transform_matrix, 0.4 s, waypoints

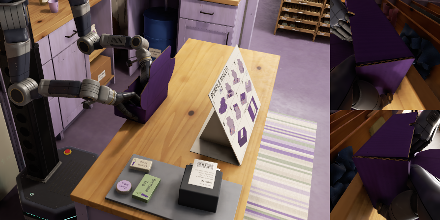R 530 -136 928, 71 -3 -70, 4 100 0, 6, tips 16 36 123, 21 58 124, 4 56 125, -12 57 121, -27 56 110. L 541 82 920, 71 1 -70, 2 100 3, 6, tips 14 -36 124, 21 -59 123, 4 -57 126, -12 -57 122, -27 -57 109. Base. Camera 983 -1214 1810, -24 77 -59, 94 33 4
right matrix: -0.701 0.044 0.712 0.530 0.033 0.999 -0.028 -0.136 -0.713 0.004 -0.701 0.928; gripper: 0.006; thumb: 0.016 0.036 0.123; index: 0.021 0.058 0.124; middle: 0.004 0.056 0.125; ring: -0.012 0.057 0.121; little: -0.027 0.056 0.110
left matrix: -0.700 0.016 0.714 0.541 0.034 0.999 0.011 0.082 -0.713 0.032 -0.701 0.920; gripper: 0.006; thumb: 0.014 -0.036 0.124; index: 0.021 -0.059 0.123; middle: 0.004 -0.057 0.126; ring: -0.012 -0.057 0.122; little: -0.027 -0.057 0.109
base: 0.000 0.000 0.000

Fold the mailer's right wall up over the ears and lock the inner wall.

right matrix: -0.701 0.045 0.711 0.529 0.034 0.999 -0.030 -0.135 -0.712 0.003 -0.702 0.909; gripper: 0.000; thumb: 0.017 0.043 0.121; index: 0.021 0.057 0.124; middle: 0.004 0.052 0.124; ring: -0.013 0.058 0.121; little: -0.027 0.055 0.109
left matrix: -0.683 0.051 0.728 0.540 0.038 0.999 -0.035 0.084 -0.729 0.004 -0.684 0.906; gripper: 0.000; thumb: 0.016 -0.047 0.121; middle: 0.004 -0.052 0.124; ring: -0.012 -0.055 0.121
base: 0.000 0.000 0.001
